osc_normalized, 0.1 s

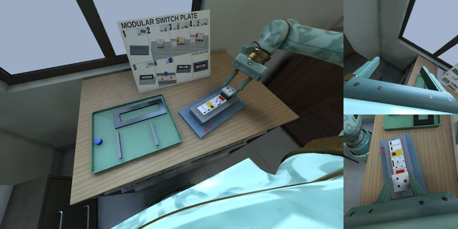R 436 -390 843, -11 53 -84, 98 20 0, 43. L 386 427 1150, 81 18 -56, 27 -96 9, 110. Base. Head -23 57. Camera 209 -27 1190, 50 -21 -84, -39 -92 0

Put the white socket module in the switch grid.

[0.000, -0.003, -0.011, 0.000, 0.000, 0.000, 0.41, 0.000, 0.000, 0.000, 0.000, 0.000, 0.000, -1.00, 0.000, 0.000, 0.000, 0.000, 0.000]
